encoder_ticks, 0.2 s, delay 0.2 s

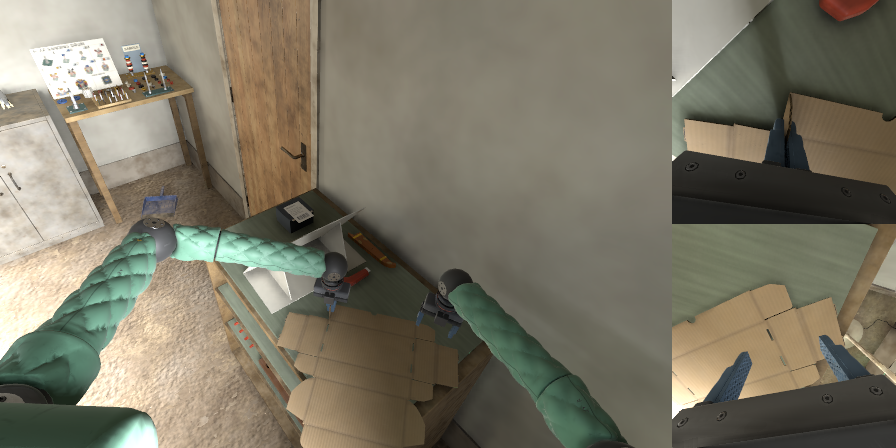R joints 81 35 -97 83 86 -74 -140, 884 -163 137, -1 5 -100, 16 -99 -5, 88. L joints 74 36 -97 89 77 -73 -106, 824 165 52, 0 0 -100, 32 -95 0, 2. Torso joints 898. Base. Camera 166 -212 1135, 64 36 -68, 53 -85 4
2972,2443,940,2996,3024,1201,454,88,2894,2463,942,3058,2923,1216,840,2,898,0,0,2048

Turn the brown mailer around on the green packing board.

2972,2442,941,2995,3025,1200,454,91,2896,2449,936,3037,2929,1221,730,0,898,0,0,2048
